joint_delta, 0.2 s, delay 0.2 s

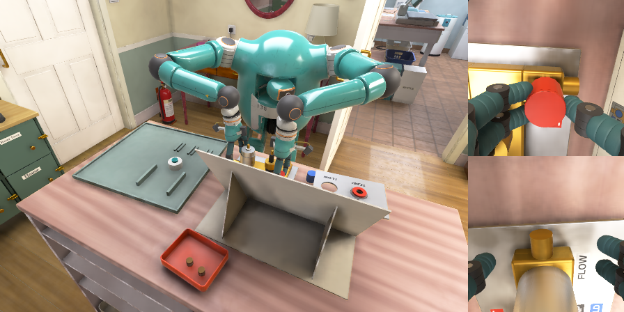R joints 96 56 -77 110 91 -74 -95, 446 -82 894, 1 16 -99, -98 18 2, 86, tips 0 -52 146, 12 51 147, -12 51 147. L joints 107 44 -85 85 -82 81 53, 531 77 919, 1 0 -100, 98 -18 1, 23, tips 0 21 145, 12 -19 146, -12 -19 146. Torso joints 448. Base. Camera 1174 78 1460, -78 -19 -60, -24 97 1

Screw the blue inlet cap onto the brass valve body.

R478479488484470518501501t500500500i500500500m500500500 L500499501495503500495485t500475489i500519492m500518492 B500500500
